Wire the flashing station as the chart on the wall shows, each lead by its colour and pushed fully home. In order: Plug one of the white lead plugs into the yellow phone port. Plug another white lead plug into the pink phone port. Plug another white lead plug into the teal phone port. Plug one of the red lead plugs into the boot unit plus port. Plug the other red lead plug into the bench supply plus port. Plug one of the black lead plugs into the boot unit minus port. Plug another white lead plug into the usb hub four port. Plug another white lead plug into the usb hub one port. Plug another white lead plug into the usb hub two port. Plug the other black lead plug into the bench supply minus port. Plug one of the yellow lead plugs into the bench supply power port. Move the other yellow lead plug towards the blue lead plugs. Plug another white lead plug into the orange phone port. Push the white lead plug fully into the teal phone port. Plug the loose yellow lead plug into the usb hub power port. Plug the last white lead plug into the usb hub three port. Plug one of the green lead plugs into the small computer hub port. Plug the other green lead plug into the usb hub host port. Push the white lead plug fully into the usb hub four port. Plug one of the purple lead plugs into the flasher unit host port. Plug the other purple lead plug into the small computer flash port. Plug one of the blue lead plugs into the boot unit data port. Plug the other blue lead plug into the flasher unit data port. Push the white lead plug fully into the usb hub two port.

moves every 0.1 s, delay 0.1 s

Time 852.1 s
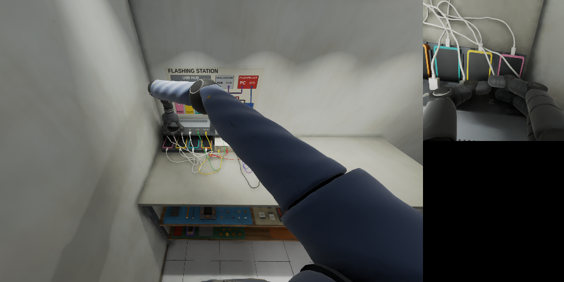C540 R432656456500600500400500494000t500484659i515500656m485515662e496548366

Rt500499500i500501500m500501500
R501500499t500497500i500503500m500503500
Rt500496500i500505500m500505500
Rt500494500i500510501m500508500
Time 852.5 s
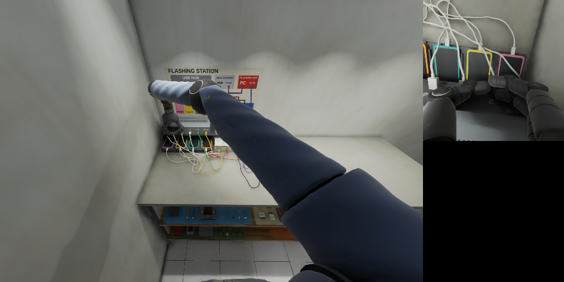C540 R432656456500600500400500494003t500482659i515501656m485514661e496549366

R502499498500501499500t500495500i500517503m500512500
Rt500497499i500515503
Ri500510502m500510499
Rt500500499i500505501
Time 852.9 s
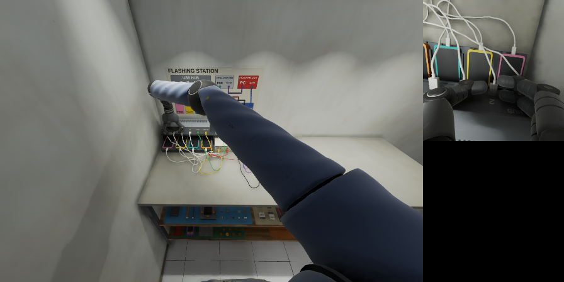C540 R432656456500600500400500494020t500477659i515517659m485523660e495549366

Rm500505500
R501498495m500503501
R501494493m500501501
R502485491m500499501
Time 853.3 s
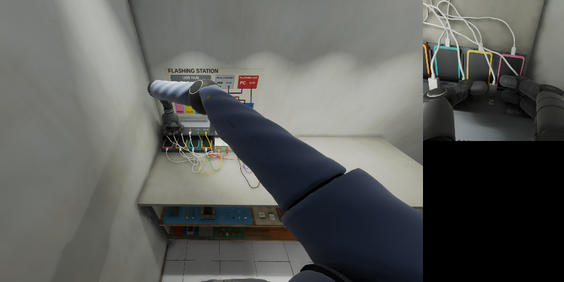C540 R432656455500600500400501494024t500477658i515520659m485528660e495549366

R502478487500500501500m500494500
R503475478500500502500m500494500
R502476472499500503500t500492501i500510501m500504500
R501480470499499503500t500491500m500507500
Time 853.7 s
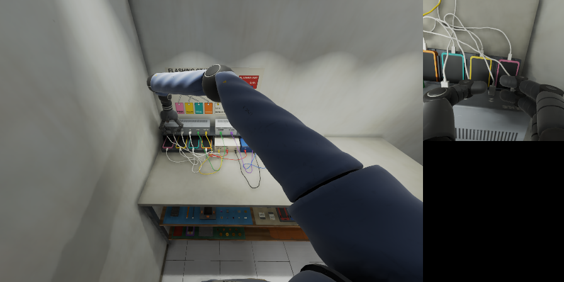C540 R432647449499600501400499494022t500477658i515521660m485523660e507539370

R500485472499499503500m500507500
R499489478t500497500
R499492485499500502500
R499496492
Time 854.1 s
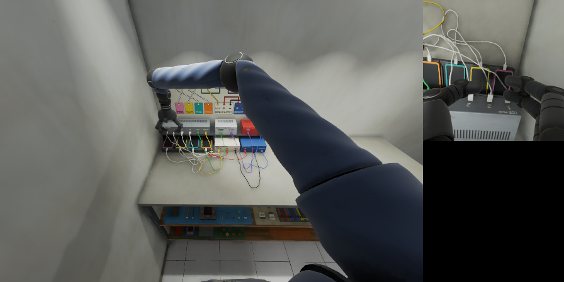C540 R432641439495600501400495494039t500468658i515530661m485530660e522531374

hold
hold
hold
hold
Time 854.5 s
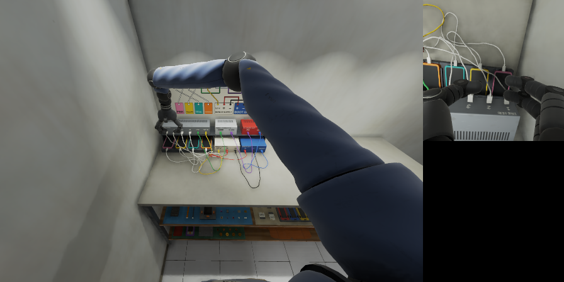C540 R432641438494600500400494494040t500468659i515530661m485530660e524531375

hold
R499499499
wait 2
R502498487500500499500e502497500
R505497475e510486500
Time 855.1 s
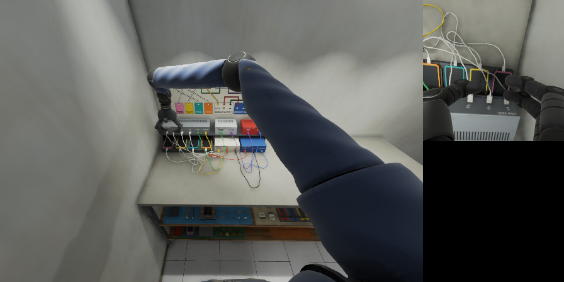C540 R432641438494600500400494494040t500468659i515530661m485530660e524531375

R509496463500500498500e518482500
R512495454e522487502
R514496448499500498500e525490502
R514497445499500498500
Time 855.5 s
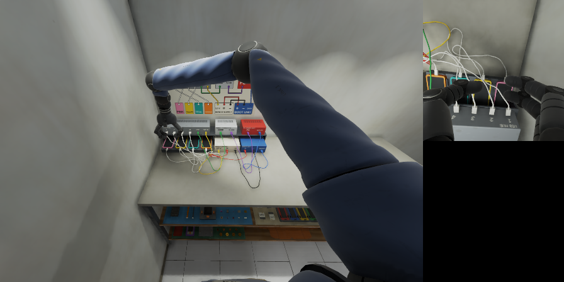C540 R436640423496600501400496494040t500468659i515530661m485530660e533523375

R515499443499500498500
R516501444499500498500e517488499
R517504444499499498500e512483497
R517507445499499498500e513491499
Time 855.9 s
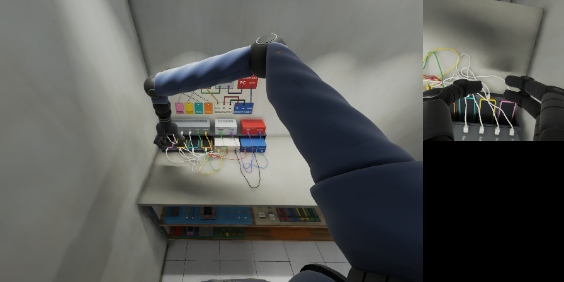C540 R443640399499600501400499494040t500468659i515530661m485530660e544518376

R518511448e514501501
R517512453
R515511460
R512510467
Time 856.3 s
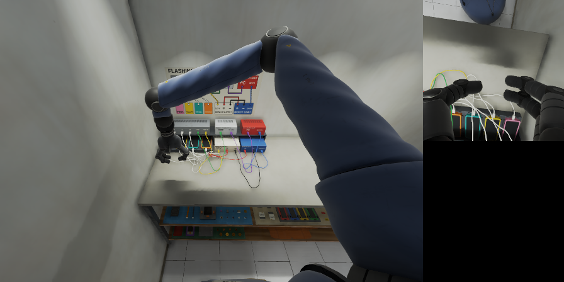C540 R451644377500600501400500493040t500468659i515530661m485530660e551516376

R509508475
R505505481
R502501490
hold
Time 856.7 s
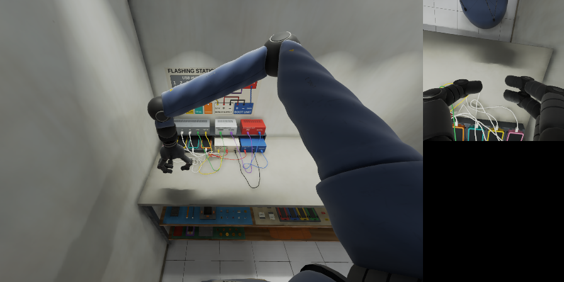C540 R456648366500600500400500493040t500468659i515530661m485530660e553519377

R499499499
hold
hold
hold
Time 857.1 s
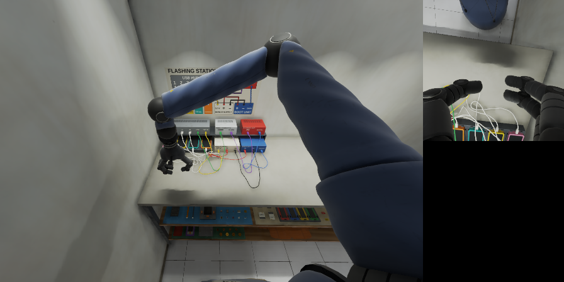C540 R456648365500600500400500493040t500468659i515530661m485530660e554519377

hold
hold
hold
hold
